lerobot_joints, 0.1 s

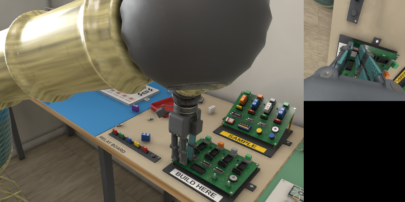R joints 146 65 14 127 -85 -60 -50, 541 -410 48, 0 0 -100, 99 11 0, 19. Torso joints 615. Base. Camera 55 -838 556, 58 67 -46, 76 -65 0
{"j1.pos": 146.4, "j2.pos": 64.8, "j3.pos": 14.2, "j4.pos": 127.2, "j5.pos": -85.3, "j6.pos": -60.4, "j7.pos": -49.9, "grip.pos": 17, "t1.pos": 614.7, "forward.pos": 0.0, "left.pos": 0.0, "turn_left.pos": 0.0}

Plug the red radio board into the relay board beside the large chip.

{"j1.pos": 146.5, "j2.pos": 64.9, "j3.pos": 14.2, "j4.pos": 127.3, "j5.pos": -85.3, "j6.pos": -60.4, "j7.pos": -49.9, "grip.pos": 26, "t1.pos": 614.7, "forward.pos": 0.0, "left.pos": 0.0, "turn_left.pos": 0.0}
